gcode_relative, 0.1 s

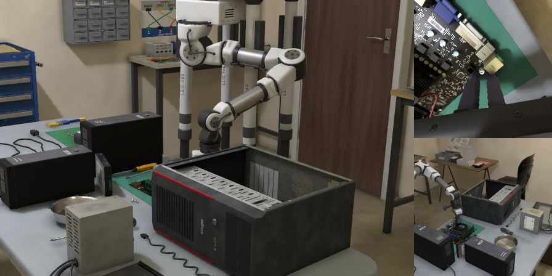R 472 252 20, 3 3 -100, -71 70 0, 12. Base. Camera 1935 1401 731, -75 -60 -28, -63 78 1

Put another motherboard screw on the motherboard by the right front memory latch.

G91 G1 X7.5 Y1.1 Z10.7 A0.6 B-0.6 C0.0 S12.4
